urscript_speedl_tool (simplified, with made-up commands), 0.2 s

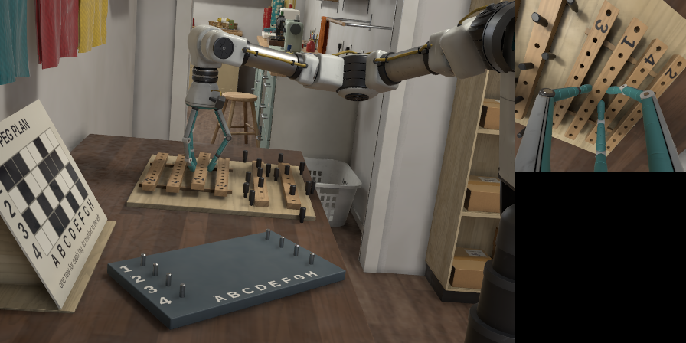R -103 407 1449, 0 100 0, -100 0 -3, 30, tips 0 -25 200, 15 12 199, -16 12 199. Base. Camera 453, 2 27 96, 100 -9 0

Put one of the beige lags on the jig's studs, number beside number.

speedl(in_tool([0.087, -0.008, -0.116, 0.00, 0.01, 0.23]), a=5)
rq_move(233)
set_thumb([0.000, 0.000, 0.000])
set_index([0.000, 0.000, 0.000])
set_middle([0.000, 0.000, 0.000])
set_base([0.000, 0.000, 0.00])
